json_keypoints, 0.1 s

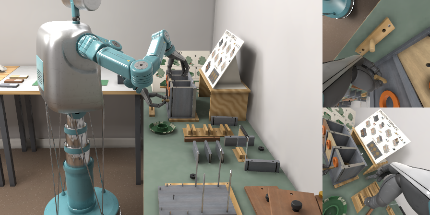R 460 -311 304, 0 0 -100, 100 0 0, 60, tips 15 9 124, 24 84 126, 7 84 125. L 495 -113 95, 86 -51 -1, 19 29 94, 5, tips 15 -36 124, 25 -60 125, 6 -53 124. Base. Camera -420 -1787 788, 44 82 -36, 88 -47 2
{"right": {"points": [460.4, -310.2, 423.6, 420.3, -311.0, 303.5, 500.7, -310.6, 303.6], "thumb": [14.9, 9.0, 124.4], "index": [24.1, 84.4, 125.7], "middle": [6.5, 84.4, 124.9]}, "left": {"points": [392.0, -50.9, 97.1, 497.3, -109.0, 107.1, 492.5, -116.2, 83.8], "thumb": [14.9, -36.3, 124.1], "index": [24.8, -59.7, 125.3], "middle": [6.0, -52.7, 123.7]}, "base": [0.0, 0.0, 0.000]}

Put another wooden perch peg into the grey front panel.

{"right": {"points": [460.7, -310.2, 423.6, 420.5, -310.9, 303.6, 500.9, -310.5, 303.6], "thumb": [14.8, 9.3, 124.2]}, "left": {"points": [393.5, -50.2, 97.7, 499.2, -107.6, 109.4, 493.9, -115.8, 83.1], "thumb": [15.0, -34.4, 124.1], "index": [23.8, -61.6, 125.3], "middle": [6.0, -55.1, 123.7]}}
